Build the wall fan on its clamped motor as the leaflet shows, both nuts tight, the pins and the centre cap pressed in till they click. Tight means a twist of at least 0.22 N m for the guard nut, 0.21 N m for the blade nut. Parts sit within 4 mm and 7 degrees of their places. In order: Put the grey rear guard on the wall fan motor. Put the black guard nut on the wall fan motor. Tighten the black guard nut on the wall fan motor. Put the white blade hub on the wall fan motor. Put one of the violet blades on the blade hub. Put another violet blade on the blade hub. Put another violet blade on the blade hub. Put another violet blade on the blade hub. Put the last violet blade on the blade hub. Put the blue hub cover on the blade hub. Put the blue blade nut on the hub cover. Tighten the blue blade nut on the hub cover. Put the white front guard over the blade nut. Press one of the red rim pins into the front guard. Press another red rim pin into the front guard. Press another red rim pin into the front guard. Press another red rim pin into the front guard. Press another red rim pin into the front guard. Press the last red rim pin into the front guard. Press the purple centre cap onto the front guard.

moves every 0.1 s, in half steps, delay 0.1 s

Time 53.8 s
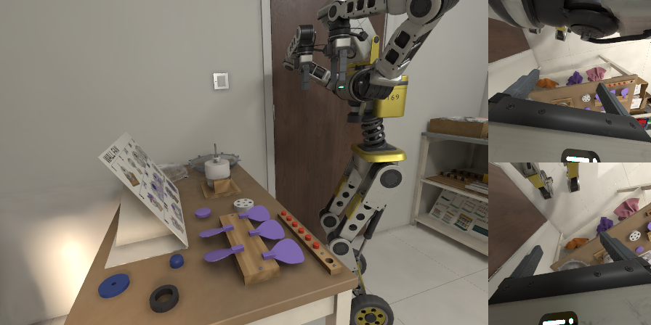C516 R564502520500600500487500401110e565465590 L583497476500600500487500401110e613455412

hold
R500506500 L500506500
R500520500e500518500 L500520500e500518500
R500536500e500536500 L500536500e500536500
R500540500e500542500 L500540500e500542500
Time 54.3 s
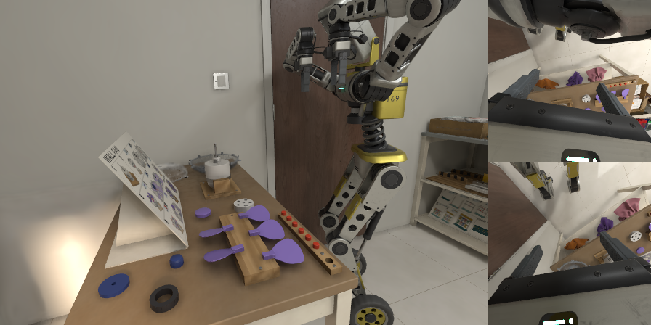C516 R564507520500600500487500401110e565469590 L583502476500600500487500401110e612459411

R500534500e501538499 L500534500e501538501
R500522500e501526499 L500522500e501528501
R500508500 L500508500
hold
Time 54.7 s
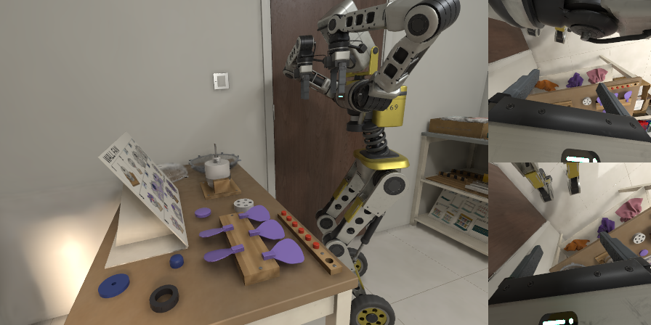C516 R564512520500600500487500401110e565475590 L583507476500600500487500401110e613465412

hold
hold
hold
B500500502
B500500507
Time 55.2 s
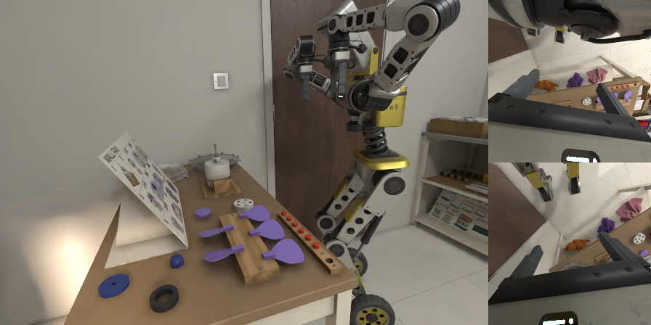C516 R564512520500600500487500401110e565474590 L583507476500600500487500401110e613465412

B500500514
B500500523
B500500531
B500500538
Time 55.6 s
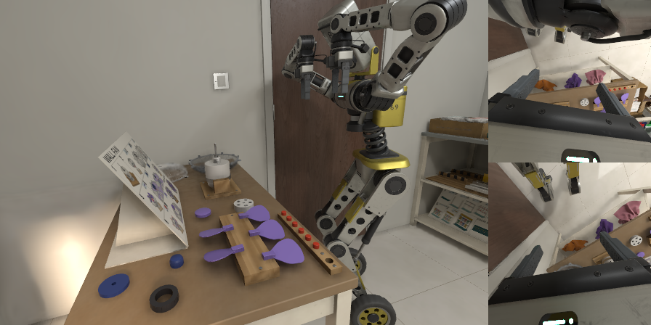C516 R565512517500600500491500400110e562474587 L585507474500600500491500400110e617465411

L501500499 B500500545
R500500497 B500500552
B500500559
B500500564
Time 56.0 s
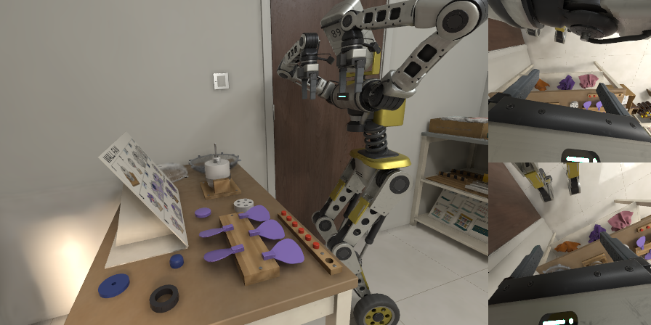C516 R566512506500600500507500400110e552474573 L593507467500600500507500400110e638465409

B500500568
B500500572
B500500575
B500500578
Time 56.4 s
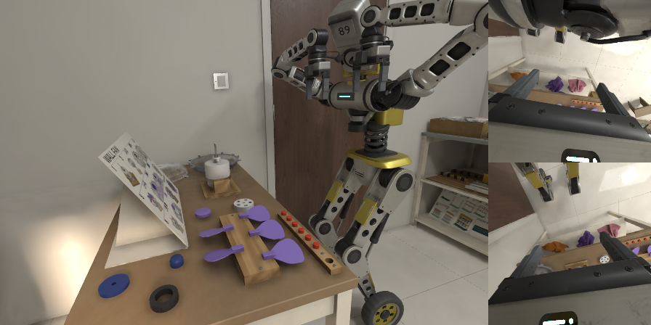C516 R571512494500600500526500403110e545474559 L605507460500600500526500403110e657465412

B500500580
B500500581
B500500580
B500500579
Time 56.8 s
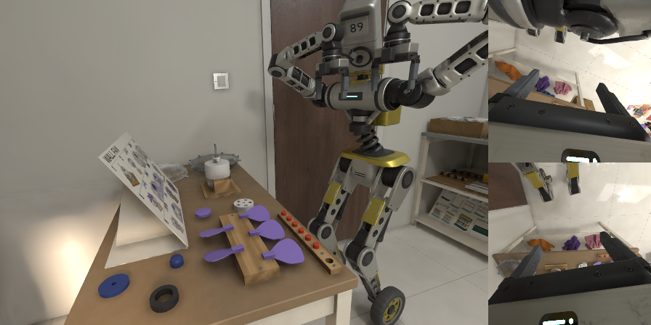C516 R580512479500600500549500413110e539474536 L621507455500600500549500413110e684465421

B500500578
B500500576
B500500572
B500500568
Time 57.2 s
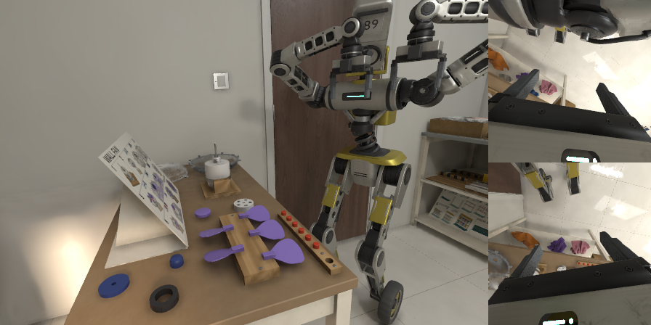C516 R594512466500600500570500429110e539474507 L640507454500600500570500429110e712465440

B500500563
B500500557
B500500551
B500500545
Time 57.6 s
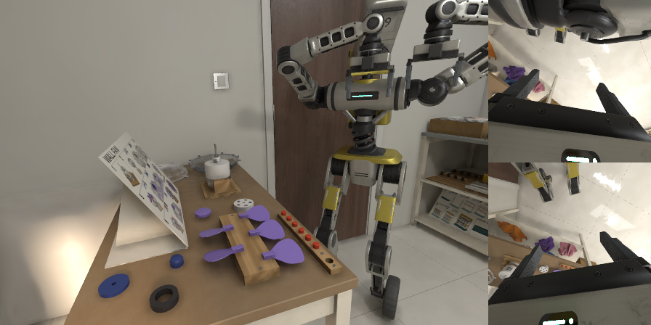C516 R604512460500600500581500442110e543474494 L652507456500600500581500442110e723465452

B500500538
R499500501 B500500531
B500500523
B500500514
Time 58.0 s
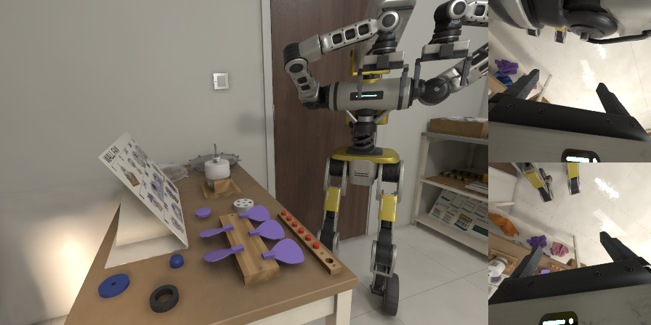C516 R612512457500600500588500452110e547474483 L660507459500600500588500452110e731465463

L499500499 B500500506
B506500501
B518500500
B532500500
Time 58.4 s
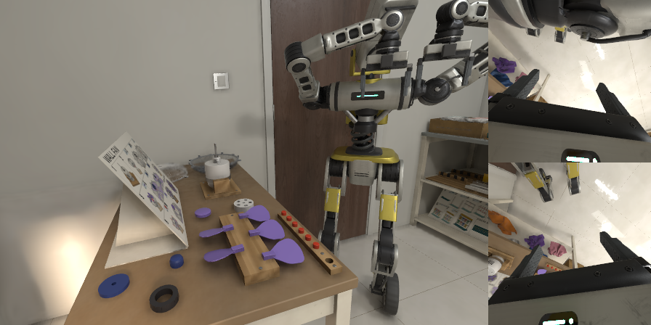C516 R614512456500600500589500455110e548474480 L661507459500600500589500455110e732465465

B544500501
B553500501
B557500500
B558500500
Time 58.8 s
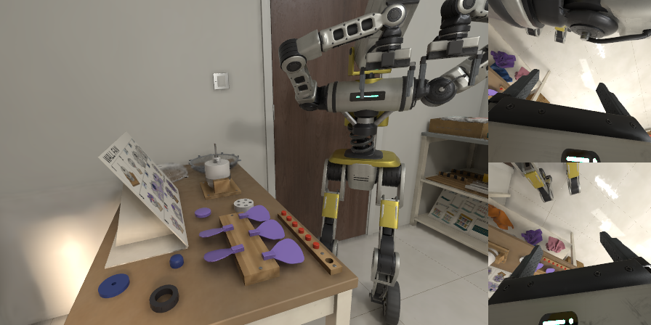C516 R604512437500600500589500455110e536474458 L652507439500600500589500455110e721465443

B554500500
R500500500 B547500501
B537500500
B524500500
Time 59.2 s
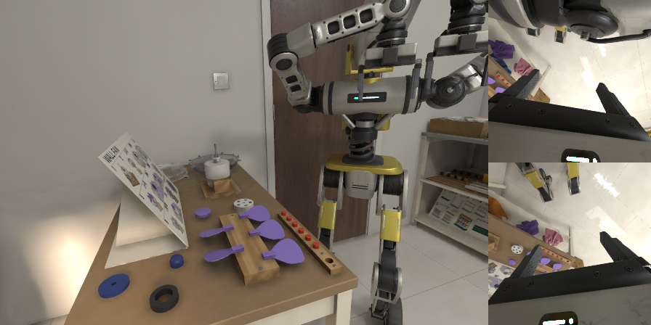C516 R593512416500600500589500455110e527475439 L641507419500600500589500455110e711465424

B510500500
B501500497
B498500491
B499500484
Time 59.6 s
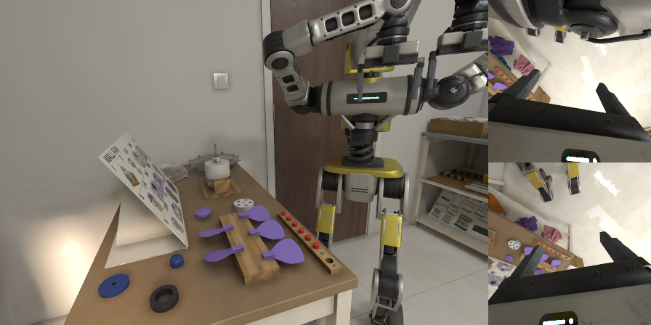C516 R591512412500600500589500455110e525475436 L639507415500600500589500455110e710465421

B500500477
B501500470
R499500501 L499500501 B501500464
B501500458
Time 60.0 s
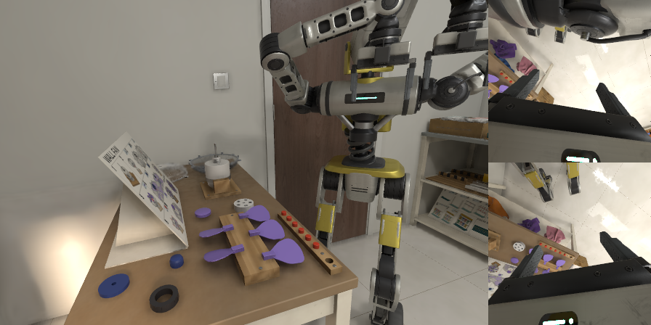C516 R587512414500600500586500449110e523474443 L635507413500600500586500449110e706465415

B500500452
B500500446
L500500500 B500500441
B500500436
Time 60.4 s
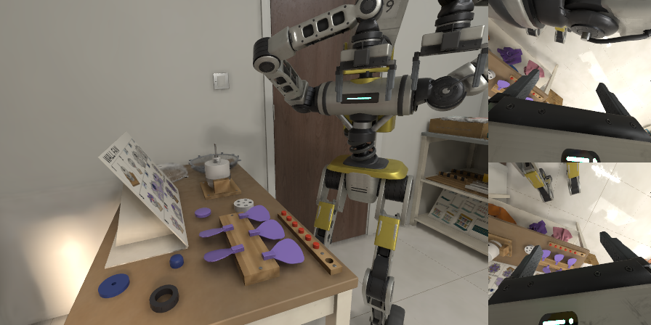C516 R577512419500600500577500437110e518475456 L625507411500600500577500437110e695465402

B500500432
B500500429
B500500426
B500500423
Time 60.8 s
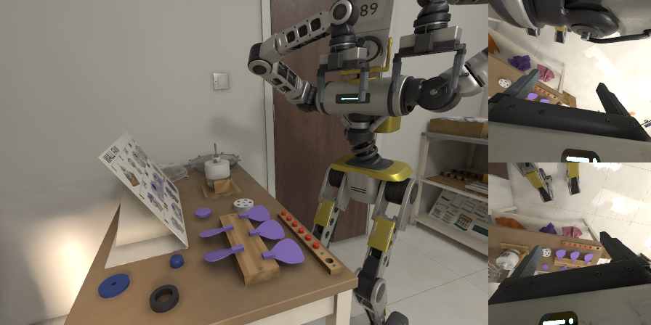C516 R564512429500600500560500420110e515475482 L608507410500600500560500420110e672465383

B500500420
R499500501 B500500419
B500500418
B500500418
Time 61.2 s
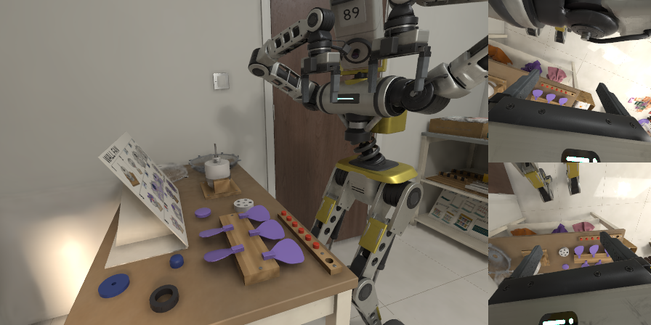C516 R554512440500600500541500409110e517475500 L593507412500600500541500409110e652465373

B500500418
B500500419
B500500421
B500500423
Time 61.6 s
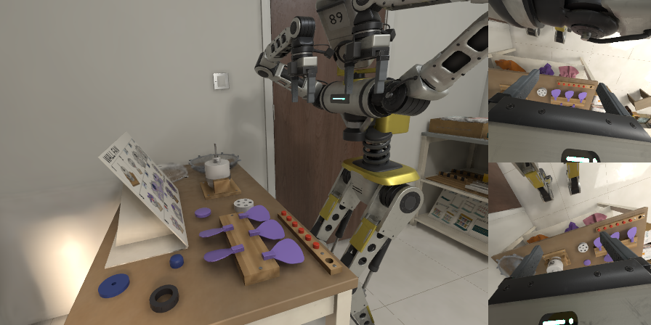C516 R546512456500600500517500401110e526475523 L577507419500600500517500401110e624465366

B500500425
B500500428
B500500432
B500500436
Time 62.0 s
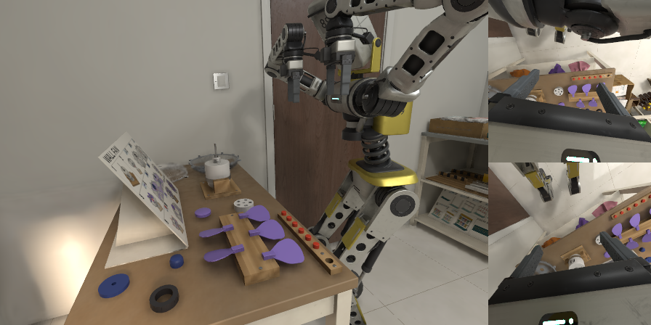C516 R542512472500600500494500400110e538475542 L563507429500600500494500400110e598465367

L500500500 B500500441
B500500446
B500500452
R500500497 B500500458
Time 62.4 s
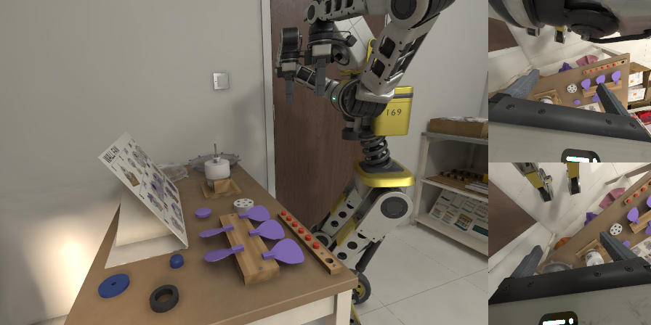C516 R542512486500600500474500404110e554475557 L554507440500600500473500404110e573465372

B500500464
B500500470
B500500476
B500500483
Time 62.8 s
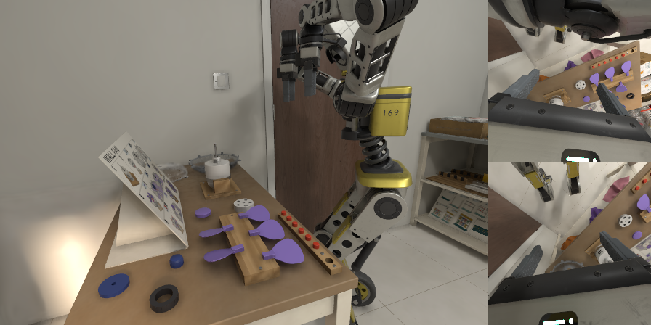C516 R543512493500600500464500407110e560475561 L551507446500600500464500407110e565465376

L501500499 B500500490
hold
hold
hold
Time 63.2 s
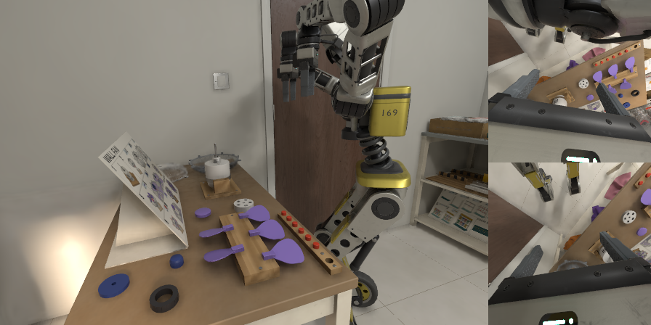C516 R544512495500600500461500408110e563475562 L550507447500600500461500408110e561465377

hold
L502500504504496498500
L503500508508492494500
L506500514515486490500
L506498520519480485500
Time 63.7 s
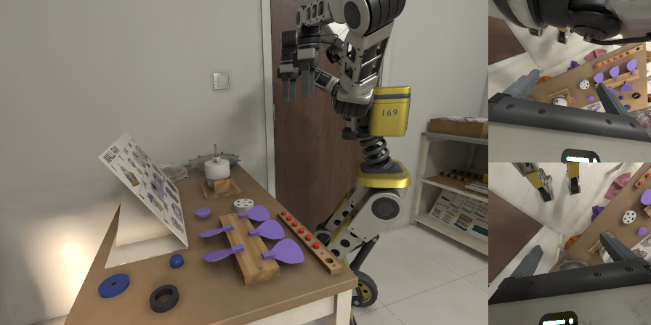C516 R544512495500600500461500408110e563475562 L550507449503600505465506406110e561467376

L510494524524476481500
L511488529528472477500e497528480
L511484535533468471500e498534479
L511476538537464464500e494542477
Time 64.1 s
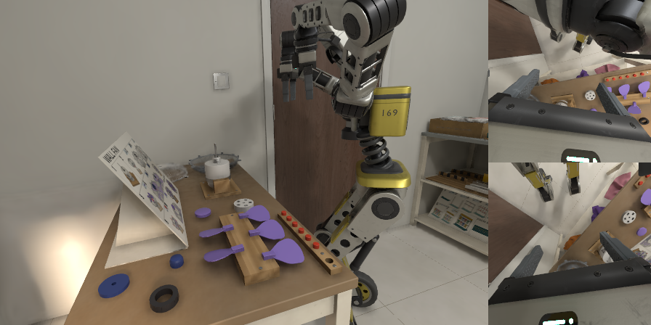C516 R544512495500600500461500408110e563475562 L552505455516595526487528405110e560473372

L509466539539460457500e490548476
L507456542540458447500e485554478
L501444542540458438500
L494432538539460427500
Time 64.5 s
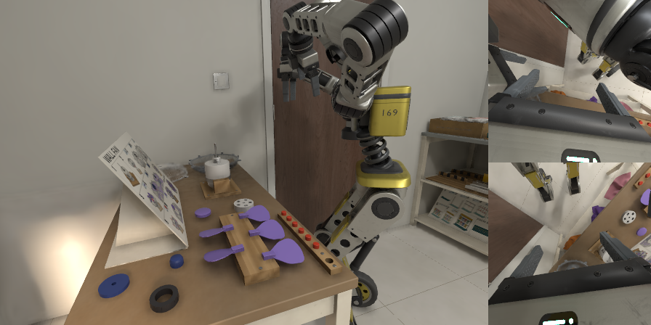C516 R544512495500600500461500408110e563475562 L554498463532577556524550417110e558481368

L485422533539462419500e473568488
L472414526536466407500e474570489
L458406521533470396500e469574495
L440404517531476386500e469566501
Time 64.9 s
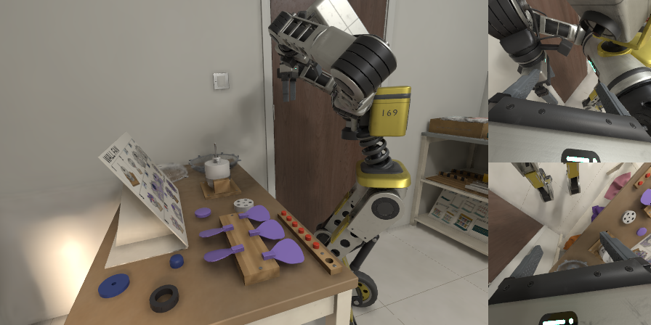C516 R544512495500600500461500408110e563475562 L551481470546531583575537445110e552496365

L418408513529480381500e473552505
L400420509523482381500e473548508
L381440505520484381500e480540509
Re501500501 L366462504517484381500e482528507
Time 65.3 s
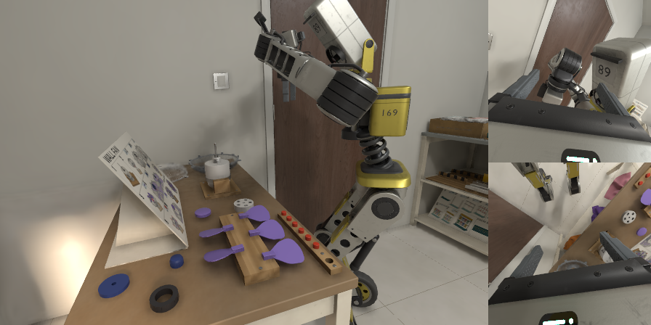C516 R544512495500600500461500408110e563474562 L530459473528469591583459461110e545510367

L356484500517486384500e480524509
L350502495519486385500e478520512
L346526493519486385500e476516513
L353546495520486389500
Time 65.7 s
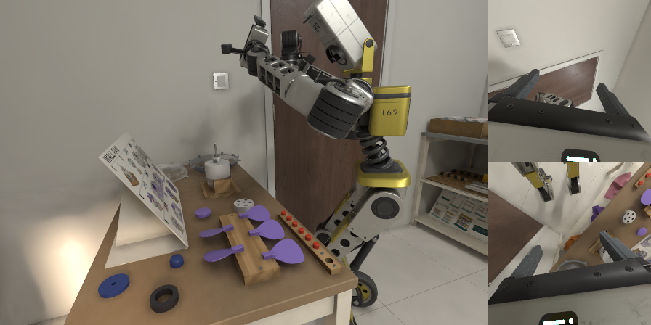C516 R544512495500600500461500408110e563474562 L502457473487453587533415459110e542514368

L364566500517488392500
L381584511513490394500
L403598518511490397500e461504526
L426612526506488398500e460498531
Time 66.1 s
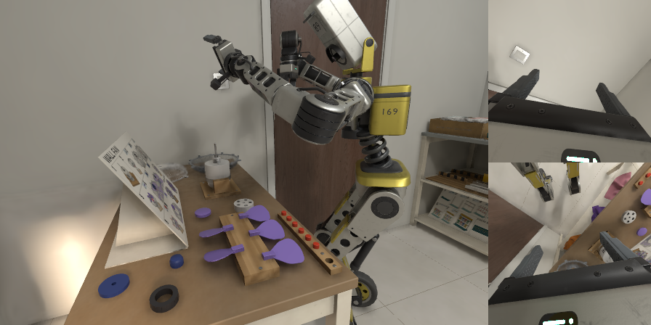C516 R544512495500600500461500408110e563474563 L472471474446472579464423448110e534517373

L450616529501488401500e458492535
L474618533494488405500e458482538
Re500498500 L495612531487486413500e460474539
Re501500501 L512602525483484420500e461468540
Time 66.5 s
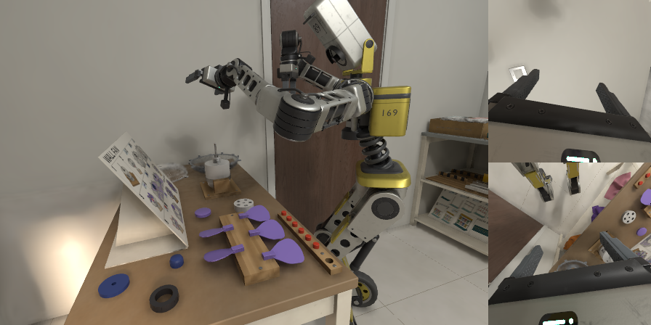C516 R544512495500600500461500408110e563474562 L461497481435519574425468442110e525515381

Re503500503 L524590518477480428500e466464542
L533578506473478436500e468458545
L539564493468478441500e475450540
L542552482465474447500e480450539
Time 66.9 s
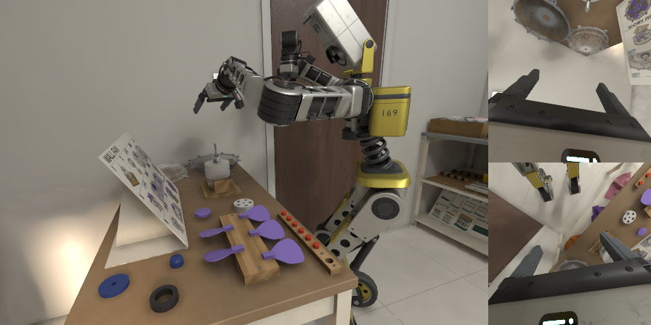C516 R544512495500600500461500408110e563474562 L465517485449564558426502433110e518507390

L540538475466466451500e483448541
L532526475471458455500e485448544
L522516483477454464500e488454544
L514508491482454472500e491462541
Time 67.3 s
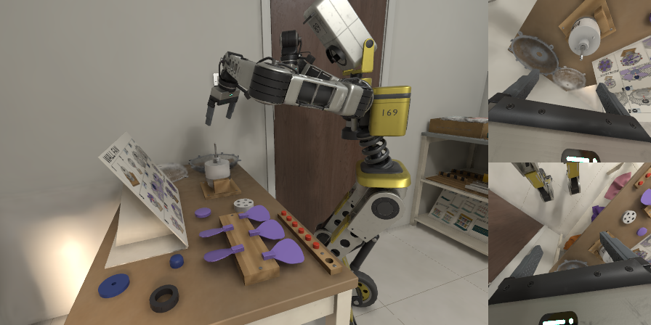C516 R544512495500600500461500408110e563474562 L474526480468590528448508415110e514496399

L508502497488456478500e494466535
L506498500491458483500e495472531
L503498500494462489500
L501498501494466492500e498480526
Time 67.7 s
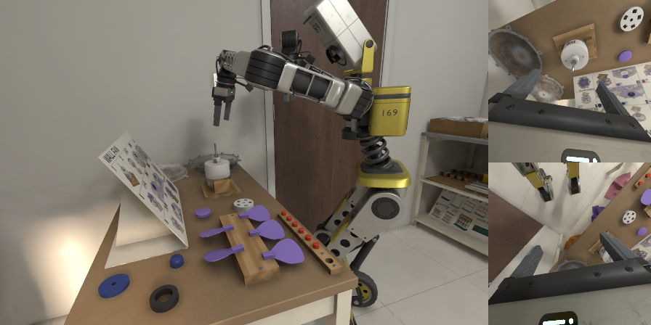C516 R544512495500600500461500408110e563474562 L476527479480598508485505401110e512488409

L501496501496472493500
L500494503496476496500
L501496501496480496500
L501498501497484497500e502488513
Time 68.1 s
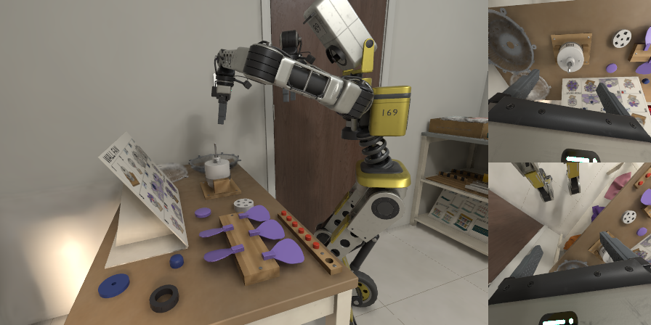C516 R544512495500600500461500408110e563474562 L476526479483599501504502400110e512485412

L499498499499490499500
L501498499499496499500
L501500499500498500500
hold
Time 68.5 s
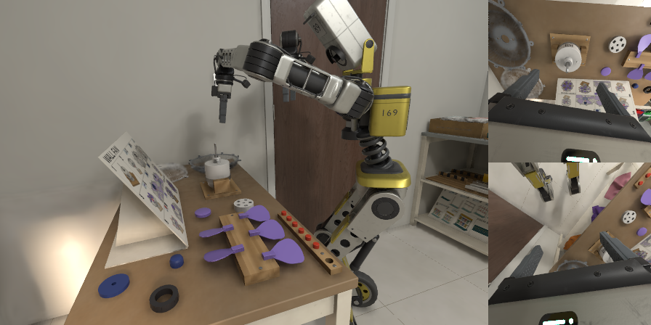C516 R544512495500600500461500408110e563474562 L477526479485599498513500401110e512483414

hold
L499502504
L499516524506496500500
L500532550511492500500
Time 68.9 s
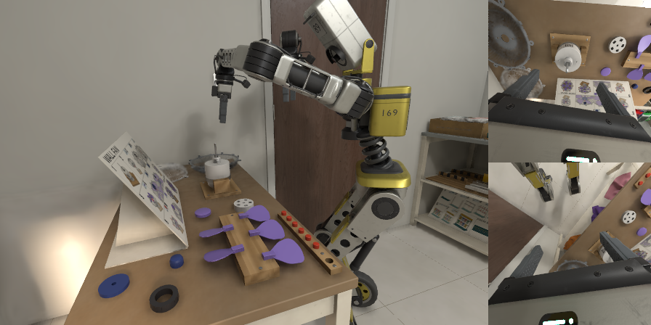C516 R544512495500600500461500408110e563474562 L477526479484599498513500401110e512483414

L499546571517488500500
L498554584521486498500e484520540
L498556586523484497500e485522541
L498558586523484500487e485528541
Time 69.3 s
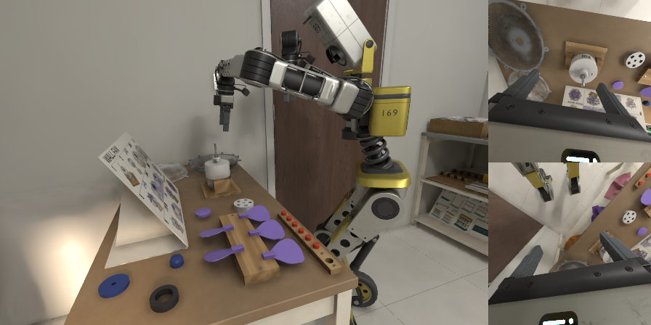C516 R544512495500600500461500408110e563474562 L476535494485598509522512403110e509487421

L496566582523484500500e487536534
L496574574523484500462e487542531
L490584557523484500500e489546517
L488590541523486500478
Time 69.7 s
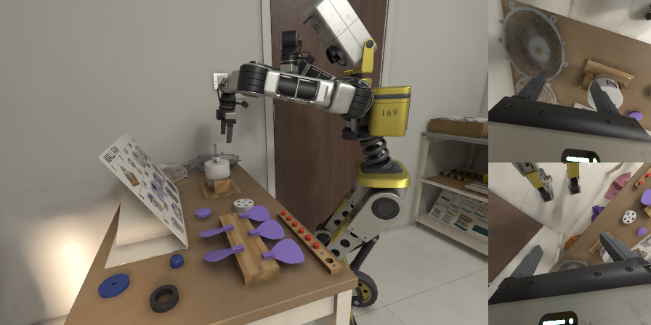C516 R544512495500600500461500408110e563474562 L476550512484596523534527410068e506495430

L487590531517490500500
L486586526511492500500
L489570523
L490552519
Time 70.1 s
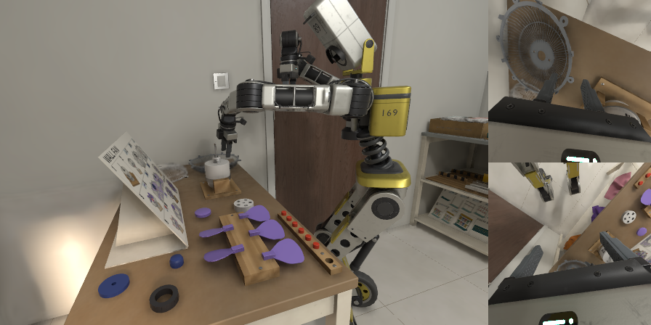C516 R544512495500600500461500408110e563474562 L473569520483593534542538417046e504506433

L493528510501500501500
L499508501501500501497
L500500497
hold
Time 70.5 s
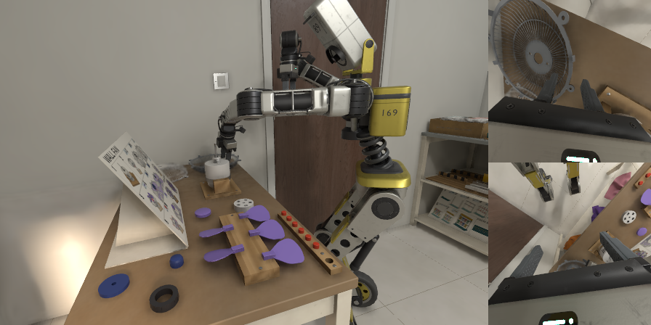C516 R544512495500600500461500408110e563474562 L472576522482592535542539418043e504511436

L500500500
hold
hold
L496516507e502502510
L495534514
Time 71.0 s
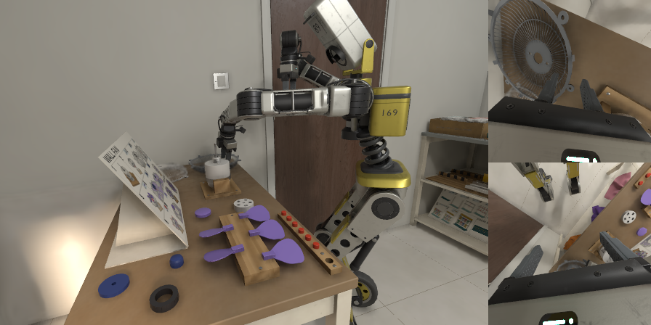C516 R544512495500600500461500408110e563474562 L472578523482592535542539418043e504511437

L493542519
L492538514
L493528510
L496518507
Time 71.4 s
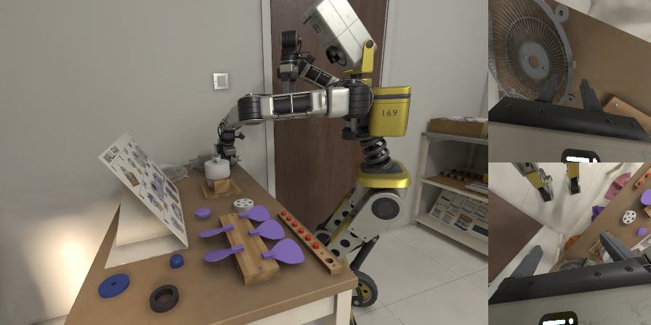C516 R544512495500600500461500408110e563474562 L470585525482592534542539418043e504515441

L500510506
hold
hold
L499500499500498500460
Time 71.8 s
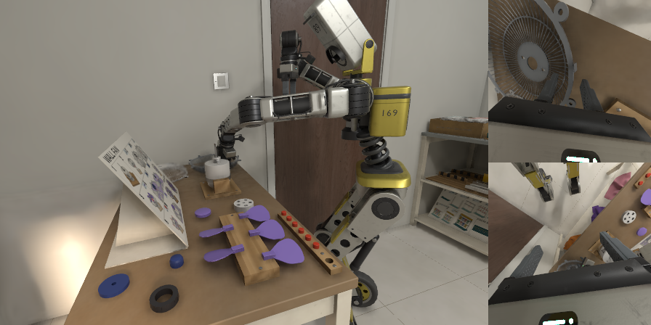C516 R544512495500600500461500408110e563474562 L470587526482592535542539418043e505517443

L499500499500498500460
L500500500500500500474
hold
hold
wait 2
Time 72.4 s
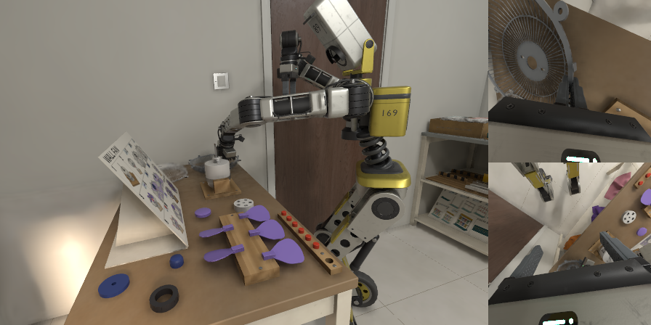C516 R544512495500600500461500408110e563474562 L470587526482592534542539418005e505517443

L500480500
L500464500
L499458501
L500464500
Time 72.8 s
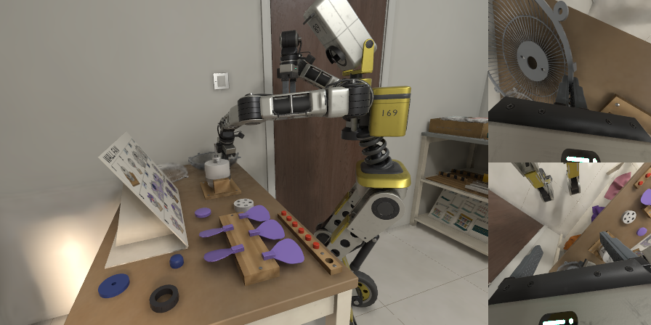C516 R544512495500600500461500408110e563474562 L470581526482592534542538418005e504514442

L500478500
hold
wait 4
L500498503
hold
